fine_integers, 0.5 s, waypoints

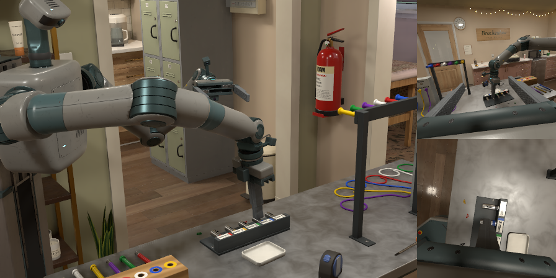R 688 -33 54, 9 9 -99, 71 -70 0, 0. L 555 265 320, 49 -87 -7, -87 -49 5, 128. Camera 846 -1427 718, -20 93 -30, 98 20 -3
68760,-3273,5353,-28487,-11877,-1790,0,55514,26505,31984,16508,-9102,14940,12800

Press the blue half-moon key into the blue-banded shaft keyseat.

68739,-3360,4540,-28490,-11808,-1824,0,55634,26501,31935,16522,-9105,14931,12800
